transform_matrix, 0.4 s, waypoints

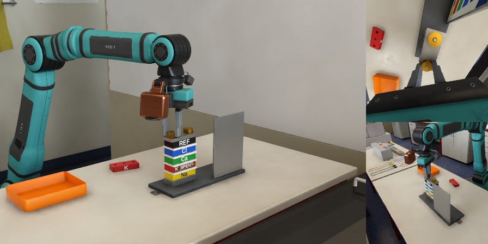R 802 -123 169, 0 0 -100, 99 13 0, 26. Camera 1417 -1216 521, -45 86 -25, 88 47 0
matrix: -0.130 0.992 -0.003 0.802 0.992 0.130 0.001 -0.123 0.002 -0.002 -1.000 0.169; gripper: 0.026

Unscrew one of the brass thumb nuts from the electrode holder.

matrix: -0.926 0.377 -0.004 0.802 0.377 0.926 -0.001 -0.122 0.003 -0.002 -1.000 0.169; gripper: 0.000
